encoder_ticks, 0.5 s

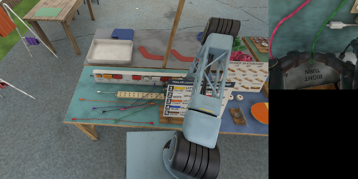R joints 21 64 -4 106 -73 -21 -33, 694 -196 887, 35 17 -92, 3 98 19, 4, tips 0 -17 159, 30 94 177, 0 10 162, -30 95 176. Torso joints 770. Base. Head -2 57. Camera 10 201 1908, 55 -2 -83, -3 -100 0
2287,2778,2003,3255,1216,1806,1668,4,0,-17,159,30,94,177,0,10,162,-30,95,176,770,0,0,2048,2030,2692

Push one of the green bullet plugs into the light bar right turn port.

2288,2782,2006,3247,1205,1811,1680,0,0,-10,155,30,94,177,0,-1,155,-30,95,176,770,0,0,2048,2029,2692
